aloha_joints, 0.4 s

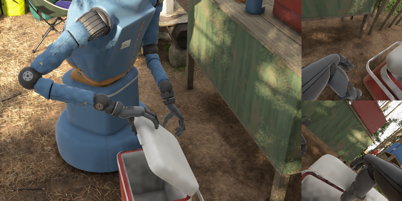R joints -20 53 7 129 39 -12 -8, 487 -308 483, 45 11 -89, 73 52 44, 80, tips 17 -2 124, 28 94 125, 6 95 125, -17 95 121. L joints 17 4 -41 91 -10 -48 91, 458 -37 282, -3 -68 -73, -81 -42 42, 65, tips 17 -6 123, 27 -87 125, 6 -88 125, -16 -88 121. Torso joints 24. Camera 1216 -1414 1458, -45 71 -54, 85 53 -2
[0.293, 0.075, -0.715, 1.585, -0.174, -0.834, 1.591, 0.68, 0.017, -0.006, 0.123, 0.027, -0.087, 0.125, 0.006, -0.088, 0.125, -0.016, -0.088, 0.121, -0.344, 0.927, 0.128, 2.253, 0.687, -0.214, -0.134, 0.83, 0.017, -0.002, 0.124, 0.028, 0.094, 0.125, 0.006, 0.095, 0.125, -0.017, 0.095, 0.121, 0.024]

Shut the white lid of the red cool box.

[0.328, 0.043, -0.639, 1.397, 0.000, -0.645, 1.698, 0.68, 0.017, -0.006, 0.123, 0.027, -0.087, 0.124, 0.006, -0.088, 0.125, -0.016, -0.087, 0.121, -0.361, 1.017, -0.161, 1.843, 0.645, 0.561, -0.080, 0.82, 0.017, -0.001, 0.124, 0.028, 0.094, 0.125, 0.006, 0.095, 0.125, -0.017, 0.095, 0.121, 0.024]
